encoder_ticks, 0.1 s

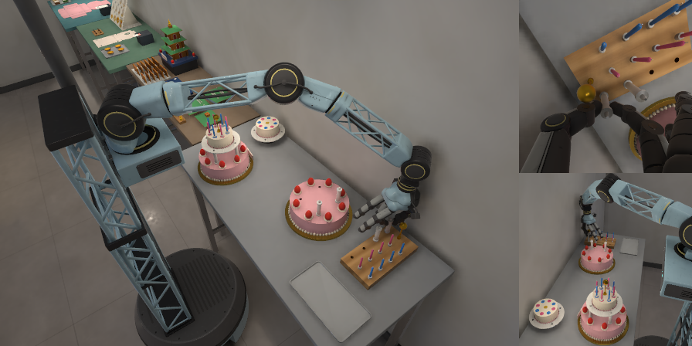R joints 25 81 -36 50 -141 -64 -30, 734 -552 91, -8 3 -100, -91 42 8, 10, tips 0 -17 175, 30 117 163, 0 16 177, -30 117 163. Torso joints 766. Camera 21 -992 1075, 32 65 -69, 86 -50 -8
2332,2966,1641,2613,445,1323,1705,10,0,-17,175,30,117,163,0,16,177,-30,117,163,766

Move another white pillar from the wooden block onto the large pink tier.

2329,2953,1638,2623,444,1318,1703,0,0,-6,171,30,109,169,0,0,171,-30,109,169,766
